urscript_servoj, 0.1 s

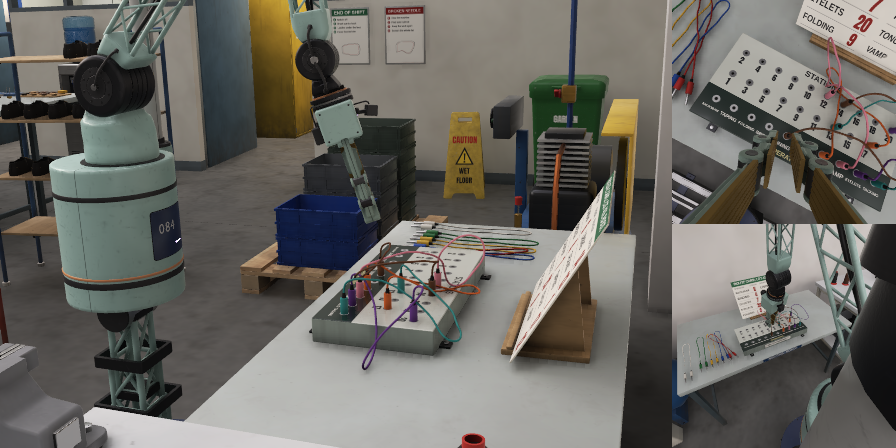R joints 0 34 138 -14 -10 -6, 642 9 193, 30 4 -95, 34 -94 7, 21. Torso joints 235. Base. Camera 1190 -1620 633, -35 90 -26, 94 35 -4
servoj([0.0084, 0.5999, 2.4049, -0.2505, -0.1715, -0.1105])
rq_move(225)
set_torso([0.235])
set_base([0.000, 0.000, 0.0000])

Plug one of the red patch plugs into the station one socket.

servoj([-0.1029, 0.5968, 2.2793, -0.1532, 0.1020, -0.1047])
rq_move(167)
set_base([0.000, 0.000, 0.0002])
